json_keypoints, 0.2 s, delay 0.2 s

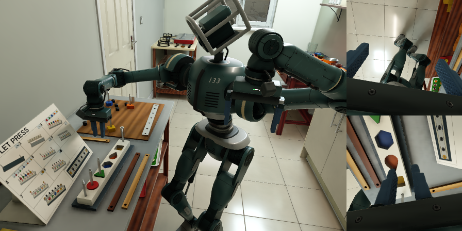R 497 -240 175, 1 1 -100, 57 -82 0, 25. L 336 350 424, 0 0 -100, 50 -86 0, 110. Base. Camera 874 622 740, -61 -64 -47, -74 68 3
{"right": {"points": [495.3, -240.6, 294.9, 484.3, -221.3, 174.9, 509.9, -257.9, 174.9]}, "left": {"points": [336.3, 350.8, 544.1, 368.5, 294.3, 424.1, 303.0, 406.6, 424.0]}, "base": [0.0, 0.0, 0.000]}

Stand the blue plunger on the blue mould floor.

{"right": {"points": [442.5, -328.3, 290.4, 430.2, -309.2, 170.5, 455.5, -345.9, 170.4]}, "left": {"points": [336.1, 351.0, 544.2, 368.3, 294.6, 424.2, 302.9, 406.9, 424.2]}, "base": [-0.1, 0.0, 0.000]}
